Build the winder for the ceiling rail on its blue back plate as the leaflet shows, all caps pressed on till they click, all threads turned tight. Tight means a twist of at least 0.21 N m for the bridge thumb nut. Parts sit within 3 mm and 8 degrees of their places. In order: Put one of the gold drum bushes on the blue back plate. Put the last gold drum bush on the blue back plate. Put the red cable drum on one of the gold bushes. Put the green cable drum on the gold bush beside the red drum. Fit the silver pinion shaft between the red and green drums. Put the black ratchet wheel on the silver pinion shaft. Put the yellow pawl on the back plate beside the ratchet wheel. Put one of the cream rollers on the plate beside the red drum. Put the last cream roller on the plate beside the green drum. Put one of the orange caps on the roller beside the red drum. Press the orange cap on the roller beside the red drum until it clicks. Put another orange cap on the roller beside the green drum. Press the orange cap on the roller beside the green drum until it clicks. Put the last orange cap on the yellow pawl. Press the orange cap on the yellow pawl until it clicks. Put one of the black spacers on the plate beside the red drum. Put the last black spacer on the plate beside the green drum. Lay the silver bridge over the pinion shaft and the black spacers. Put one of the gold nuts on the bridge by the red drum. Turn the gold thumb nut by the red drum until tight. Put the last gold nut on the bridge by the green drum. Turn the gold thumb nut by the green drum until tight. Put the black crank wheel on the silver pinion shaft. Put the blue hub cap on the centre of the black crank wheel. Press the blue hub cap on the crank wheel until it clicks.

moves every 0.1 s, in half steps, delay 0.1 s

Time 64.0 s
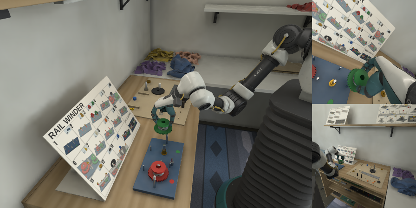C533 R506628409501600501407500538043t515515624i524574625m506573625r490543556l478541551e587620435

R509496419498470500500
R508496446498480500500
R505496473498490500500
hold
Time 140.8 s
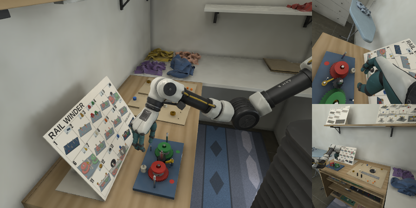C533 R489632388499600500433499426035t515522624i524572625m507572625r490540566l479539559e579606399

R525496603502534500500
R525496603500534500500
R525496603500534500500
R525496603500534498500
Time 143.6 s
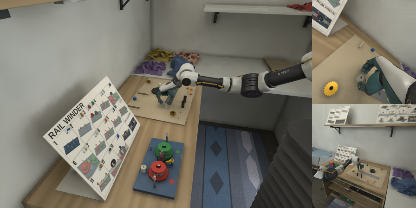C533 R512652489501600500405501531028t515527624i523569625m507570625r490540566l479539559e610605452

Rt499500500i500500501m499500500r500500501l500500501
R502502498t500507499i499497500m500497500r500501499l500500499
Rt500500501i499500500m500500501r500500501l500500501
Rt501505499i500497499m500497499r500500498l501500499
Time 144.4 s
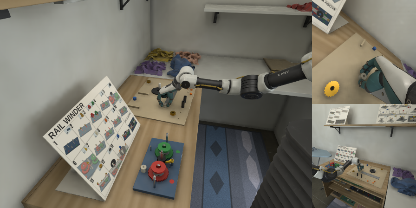C533 R512654489501600500405501531018t515532624i524564626m506565625r490540566l479539559e609606451

Rt499500500i500494500
Rt500504499i500498499m500498499
Rt501511496i499497498m500494498r500500498l500500498
Rt502517494i499495497m500492497r500500497
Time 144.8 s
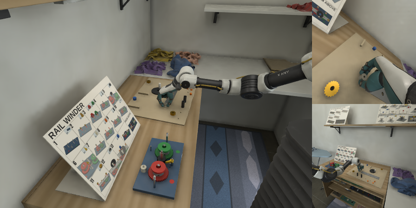C533 R512654489501600500405501531014t515533624i524561625m506564625r490540566l479539559e609606451

Rt502514495i499494498m500493498r500500497l501500497
R504484497t501510497i499495499m500494498r500500497
R504462497r500500497l501501497
R502434500r500500497
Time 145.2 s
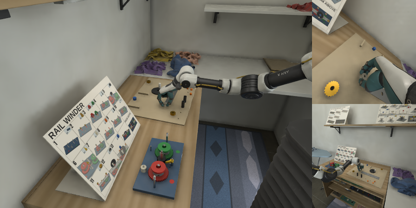C533 R512652489501600500405501531013t516535624i524561625m506564625r490540562l479539556e610606451

R502408500r500500497l500500498
R502404498r500501497l500500498
R502422498m500493498l500500498
R502452498r500501498l500501498
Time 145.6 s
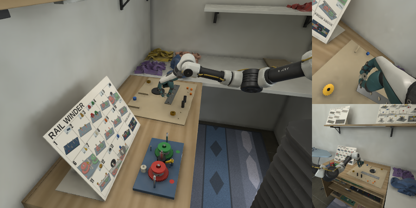C533 R512634489500600501405500531013t516535624i524561625m506564625r490541558l479540553e611599457

R502478498r500501498
Rl500501499
hold
Rr499501499l500501499
R500496488498496502500
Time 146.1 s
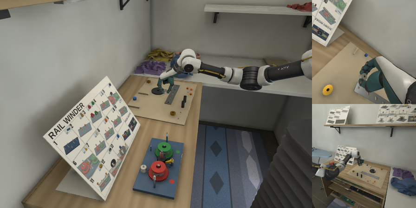C533 R512632489501600500405501531013t516534624i524561625m507564625r490542556l478541551e611598458

R497496470498488502500
R492496447500478502500
R488496423500468502500
R484496411500462502500
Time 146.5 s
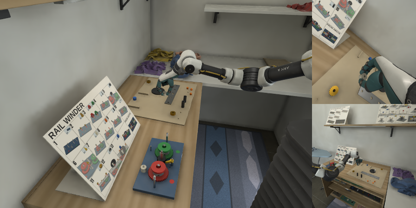C533 R510631479499600500401499517013t516534624i524561625m507564625r490542556l478542551e611600457

R483498406500460502500
R483498406500460502500
R483496406501460504500
R483496408501462504500
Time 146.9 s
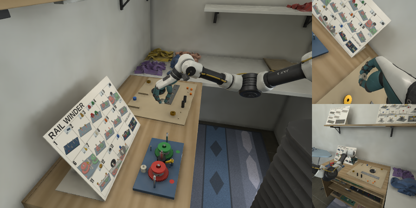C533 R506632459497600500401497488013t516534624i524561625m507564625r490542556l478542551e607605450

R483498406500460502500
R483498406500460502500
R483496406500460502500
R483496406500460502500
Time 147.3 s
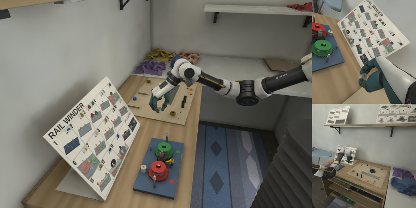C533 R502632440496600500409496460013t516534624i524561625m507564625r490542556l478542551e600609439

R483496406500460502500t500509498i499496499m499493497r500501500
R483498406501460504500
R483498406503462504500
R483498408502462502500
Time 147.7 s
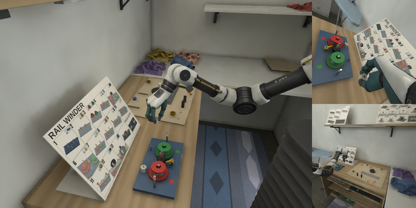C533 R498632423494600499422495438013t515534624i523561625m506563625r490543556l478542551e593611429

R483496406502460502500
R484506415503464504500
R490526433501472504500
R494540456500482502500
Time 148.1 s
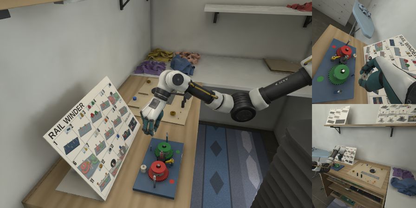C533 R494634404493600499441495419013t515534624i523561625m506563625r490543556l478542551e585609415

R498544480500492502500
R501532494
hold
R504500497500500502500
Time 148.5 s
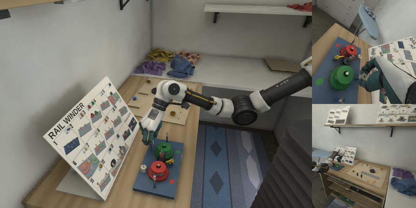C533 R493642401492600499446495416013t515534624i523561625m506563625r490543556l478542551e585611411

hold
hold
R500502498502500498500
R497508496501500496500
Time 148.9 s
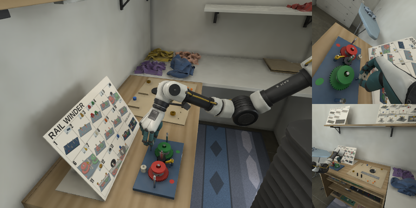C533 R493643400492600499446495416013t515534624i523561625m506563625r490543556l478542551e585611411

R499510496501500496500
R502508498503500495500
R502506498503500495500
R500504498503500495500
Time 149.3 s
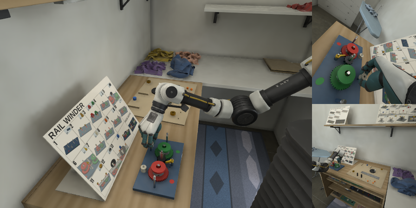C533 R493645400495600501446498416013t515534624i523561625m506563625r490543556l478542551e583609409

Rt499510497
hold
hold
R504510497
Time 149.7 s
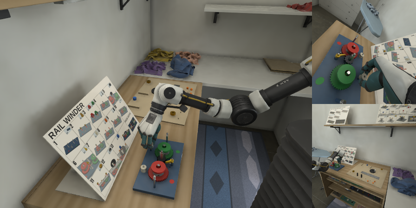C533 R493646400497600502446500416013t515534624i523561625m506563625r490543556l478542551e582609409

R502522498
R502528498
R502522500
R504512499
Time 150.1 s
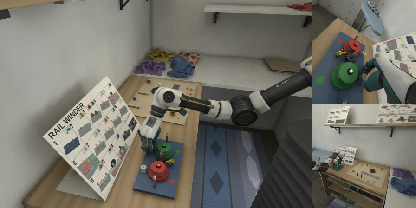C533 R493652400497600502446500416013t515534624i523561625m506563625r490543556l478542551e583609408

hold
Rt500511496m500493497
Rt500510497i500497499
R502498498t500508498i500498499m500495498
Rt500503500i500499500m500498500
Rt500499500i500501500m500501500
Rt500497500i500503500m500503500
Rt500495500i500505500m500505500
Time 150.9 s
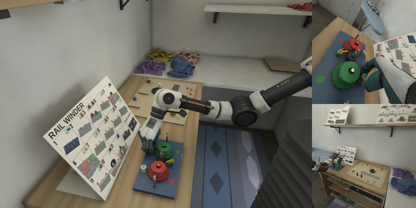C533 R493652400497600502446500416017t515532625i524562625m506565625r490543556l478542551e583609408

Rt500492500i500507500m500507500r500498503l500498504
Rt500492500m500503500r500499503l500499503
Rm500499500r500498507l501498506
Rt500499500m500498500r500500504l501500503
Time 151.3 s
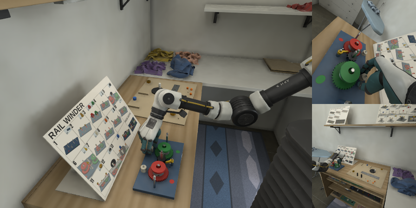C533 R493652400497600502446500416030t515524624i524569625m506570625r490541560l478540555e583610408

Rr500500502l500500503
R502492498t500501500r500500502l500500502
R502474500
R502452500500500498500t500501500r500500502
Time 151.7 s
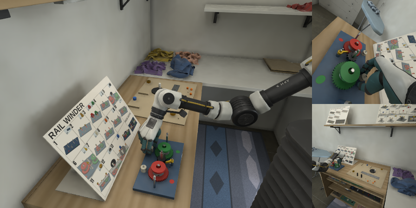C533 R493651400497600502446500416029t515524624i524569625m506569625r490541564l478540558e583609408

R502428500497500496500r500500502l501500501
R502414498497500496500m500501500r500499502
R502422498t500505499i500498500m500498500r500499501
R502442498499500496500t500502500
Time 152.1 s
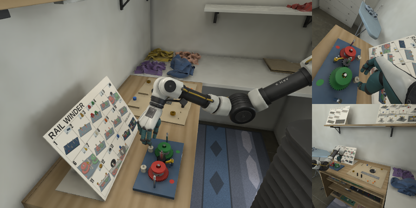C533 R493635400498600501446500416027t515526624i524568625m506569625r490540566l479540559e580606409

R502470500t501506499i500498500r500500499
Rt500499500i500501500m500501500r500500501
Ri500499500m500500501r500500501
R502496498
